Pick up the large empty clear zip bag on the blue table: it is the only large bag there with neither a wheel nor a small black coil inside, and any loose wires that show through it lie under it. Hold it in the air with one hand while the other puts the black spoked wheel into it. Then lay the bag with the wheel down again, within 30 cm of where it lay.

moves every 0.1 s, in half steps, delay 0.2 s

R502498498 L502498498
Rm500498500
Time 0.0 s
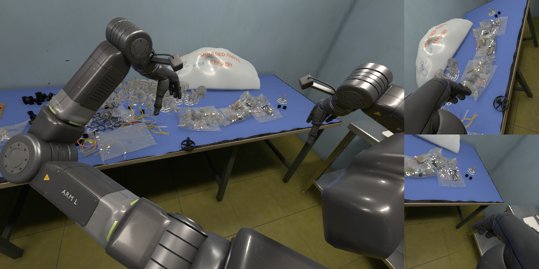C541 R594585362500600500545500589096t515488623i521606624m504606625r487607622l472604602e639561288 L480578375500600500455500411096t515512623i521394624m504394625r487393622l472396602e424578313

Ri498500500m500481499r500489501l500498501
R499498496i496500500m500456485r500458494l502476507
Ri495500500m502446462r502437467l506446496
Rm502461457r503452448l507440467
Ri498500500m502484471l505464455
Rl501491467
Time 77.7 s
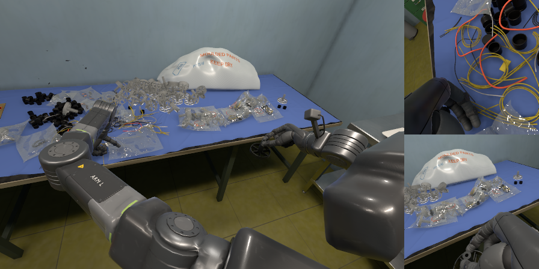C541 R562599361434571526537500593003t515534624i516559625m506545564r490543557l478541552e648594286 L404658392523596513584474548043t509515621i520459616m504456617r491469573l479462554e428591321

L512498484500490500500m500499499
L512500484500490500500m500498498
Lm501496499
L503498493m500496499
Lm501495501
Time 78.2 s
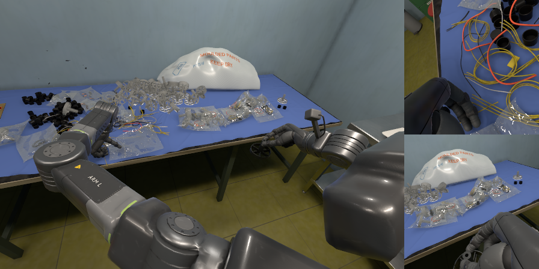C541 R562599361434571526537500593003t515534624i516559625m506545564r490543557l478541552e648594286 L406658390522597514581474553043t510515621i520459616m505456614r491469573l479462554e427590319

Lm500496503
Lm500499503
L503498495500494500500m500503502
L506498489500484500500m500505501
L508498489498480502500m500505501
L505496493495488509500m500502501
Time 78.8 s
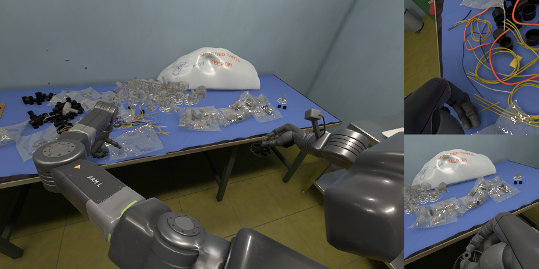C541 R562599361434571526537500593003t515534624i516559625m506545564r490543557l478541552e648594286 L407658389521597515578474557042t510515621i520459616m505457616r491469573l479462554e427590319

L506494497490496514500m500498500
L504494499488500516500m500496499
L504496499490500514500
hold
hold
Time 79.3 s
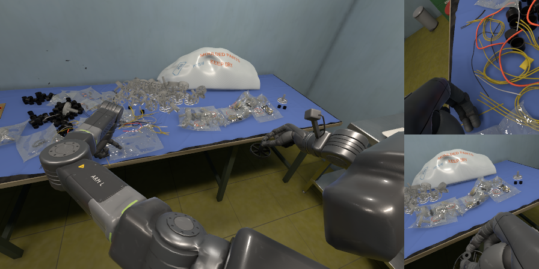C541 R562599361434571526537500593003t515534624i516559625m506545564r490543557l478541552e648594286 L407658388512599510577485562043t510515621i520459616m505456616r491469573l479462554e429593322

hold
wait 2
L500494498
L500490498
hold
hold
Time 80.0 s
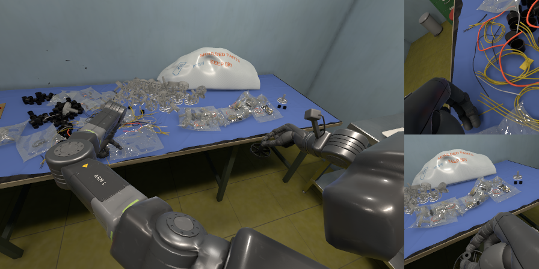C541 R562599361434571526537500593003t515534624i516559625m506545564r490543557l478541552e648594286 L407657388510599508577487563043t510515621i520459616m505455616r491469573l479462554e430593323

hold
Lt502487503
Lt503484503
hold
hold
hold
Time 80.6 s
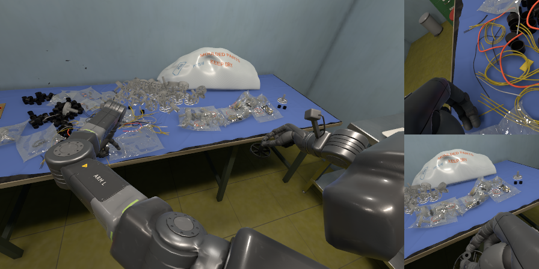C541 R562599361434571526537500593003t515534624i516559625m506545564r490543557l478541552e648594286 L407657388510599508577487563030t512502624i520459616m505455616r491469573l479462554e430593323

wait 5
L502494498
hold
hold
hold
Lt502485500
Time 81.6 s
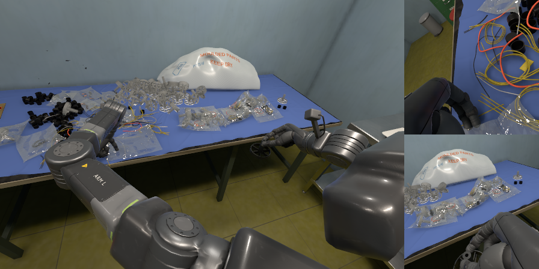C541 R562599361434571526537500593003t515534624i516559625m506545564r490543557l478541552e648594286 L407656388510599508577487563027t512499624i520459616m505455616r491469573l479462554e430593323

Lt502483500
Lt502487500
hold
hold
hold
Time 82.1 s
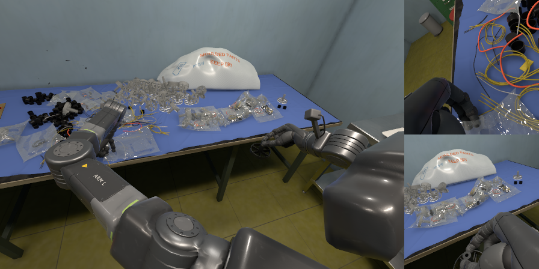C541 R562599361434571526537500593003t515534624i516559625m506545564r490543557l478541552e648594286 L407656388510599508577487563012t515484624i520459616m505455616r491469573l479462554e430593323

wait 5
L501500496
hold
hold
hold
L500498498t499500500
hold
hold
hold
